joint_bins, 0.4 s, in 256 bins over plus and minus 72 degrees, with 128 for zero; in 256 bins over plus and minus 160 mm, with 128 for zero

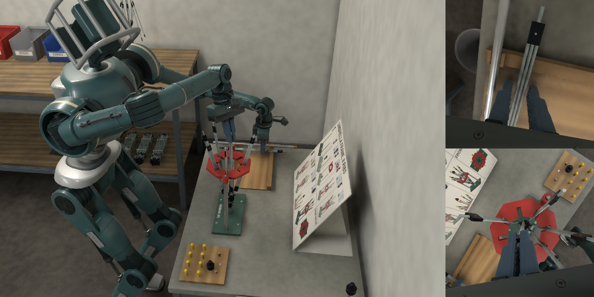R joints 116 8 -103 85 -78 90 109, 482 -9 337, 22 -17 -96, -58 -82 1, 4. L joints 40 44 -39 72 -125 89 23, 505 382 29, 0 0 -100, 17 -99 0, 21. Torso joints 370. Base. Camera 828 -1162 1149, -25 78 -58, 95 30 -2

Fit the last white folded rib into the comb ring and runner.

125 131 129 122 130 128 120 0 128 128 128 128 128 128 128 1 128 128 128 128
